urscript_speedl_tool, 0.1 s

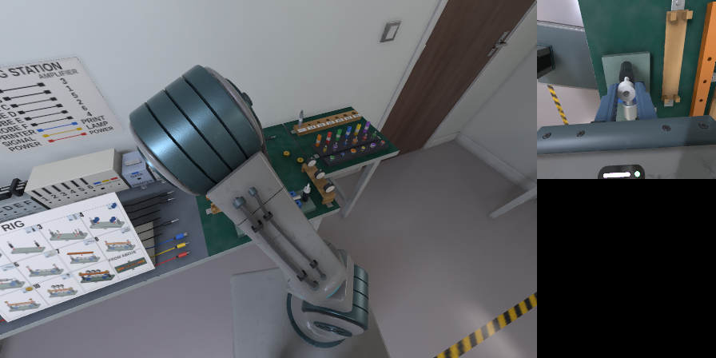R -109 633 382, 0 100 0, -37 0 93, 23. Base. Head -9 52. Camera 771, 0 78 62, 100 0 0

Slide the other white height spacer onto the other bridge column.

speedl(in_tool([0.000, -0.001, 0.020, 0.00, 0.00, 0.00]), a=5)
rq_move(255)
set_base([0.000, 0.000, 0.00])
set_head([0.00, 0.00])
